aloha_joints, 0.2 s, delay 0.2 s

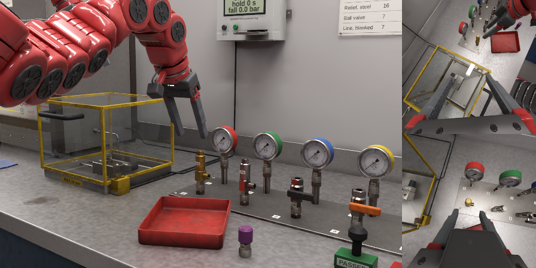R joints 28 17 -30 15 -37 -32 -5, 752 -98 162, 45 5 -89, 11 -99 0, 50. L joints 56 29 -32 9 16 -36 138, 710 147 307, 26 -35 -90, -84 -54 -4, 80. Torso joints 768. Camera 25 -669 332, 79 59 -19, 60 -80 0
[0.979, 0.509, -0.558, 0.165, 0.285, -0.623, 2.401, 1.00, 0.488, 0.294, -0.515, 0.268, -0.649, -0.550, -0.088, 0.63, 0.768]

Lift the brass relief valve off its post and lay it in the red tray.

[0.980, 0.508, -0.560, 0.165, 0.283, -0.623, 2.402, 1.00, 0.486, 0.302, -0.481, 0.229, -0.580, -0.499, -0.025, 0.63, 0.768]
